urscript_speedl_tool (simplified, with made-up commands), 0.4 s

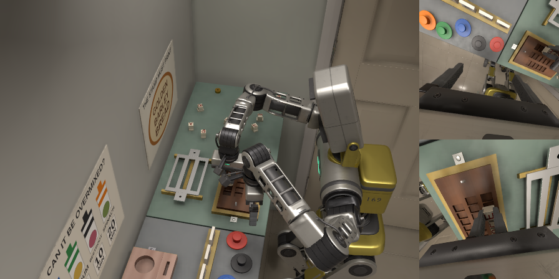R 46 1310 1089, 0 100 0, -98 0 21, 19. L 108 1139 848, 0 100 0, 4 0 100, 110. Base. Camera 1382, -1 71 70, 100 2 0

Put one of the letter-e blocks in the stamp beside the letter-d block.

right: speedl(in_tool([-0.001, 0.000, 0.033, 0.00, 0.00, 0.02]), a=5)
right: rq_move(255)
left: speedl(in_tool([0.000, 0.000, 0.000, 0.00, 0.00, 0.00]), a=5)
left: rq_move(0)
set_base([0.000, 0.000, 0.000])
